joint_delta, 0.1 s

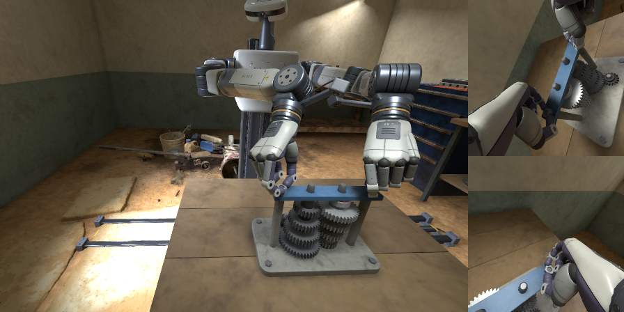R joints 88 5 -83 44 45 -76 103, 805 -85 156, 30 22 -93, 60 -80 0, 3, tips 11 34 106, 19 60 110, 7 44 65, -9 40 58, -21 39 52. L joints 88 7 -74 33 72 -59 -14, 805 90 156, 12 16 -98, -81 59 0, 5, tips 23 -32 107, 18 -59 109, 7 -44 64, -10 -41 57, -22 -41 52. Torso joints 604. Base. Camera 1124 -207 386, -90 6 -43, 6 100 3

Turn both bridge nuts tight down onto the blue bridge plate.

R500477500471483463563497t510521487i505477483m500501498r499501499l500500500 L496510506522506506435495t496478485i505521484m500499498r500500500l500500500 B500500500
